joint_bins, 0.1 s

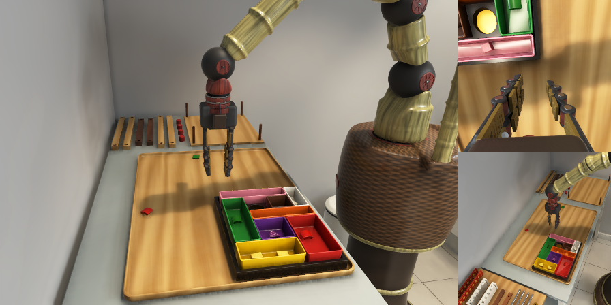R joints -28 23 30 81 0 47 -79, 578 299 958, -1 0 -100, 95 30 -1, 38. Torso joints 247. Base. Camera 422 1164 1379, 13 -91 -39, -99 -15 3

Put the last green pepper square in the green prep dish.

137 129 128 127 128 128 121 73 128 128 128 128
